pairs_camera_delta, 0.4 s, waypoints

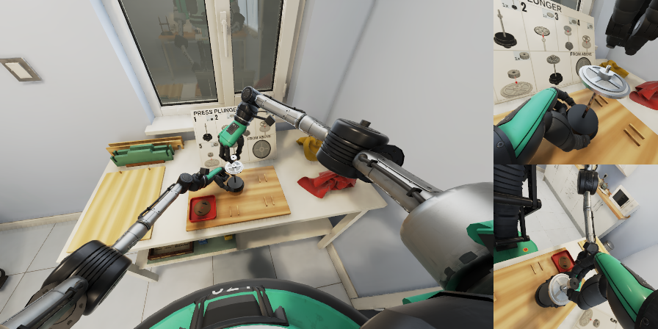R -50 -27 623, 0 67 74, -77 47 -43, 17, tips 15 30 124, 24 62 126, 6 62 125, -11 43 56, -22 42 51. L -64 82 747, 75 50 43, -11 74 -67, 41, tips 17 -9 125, 16 -83 125, 6 -45 63, -10 -42 56, -22 -41 51. Base. Head -9 47. Camera 1434, 0 -67 -74

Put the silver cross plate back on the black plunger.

R: position x=+0 y=+7 z=+9 rotation rx=+0.2 ry=+0.0 rz=-0.1 grip=-14 thumb thumb_x=+2 thumb_y=+12 thumb_z=-3 index index_x=-1 index_y=-7 index_z=-2 middle middle_x=+0 middle_y=-4 middle_z=-2 ring ring_x=+0 ring_y=+0 ring_z=+0 little little_x=+0 little_y=+0 little_z=+0 | L: position x=+1 y=+5 z=+4 rotation rx=-0.3 ry=-0.3 rz=+0.1 grip=-15 thumb thumb_x=-1 thumb_y=-33 thumb_z=-6 index index_x=+2 index_y=+32 index_z=-6 middle middle_x=+0 middle_y=+1 middle_z=+0 ring ring_x=+0 ring_y=+0 ring_z=+0 little little_x=+0 little_y=+0 little_z=+0 | base forward=+0 left=+0 turn_left=+0.0 | head pan=+0.8 tilt=-0.3
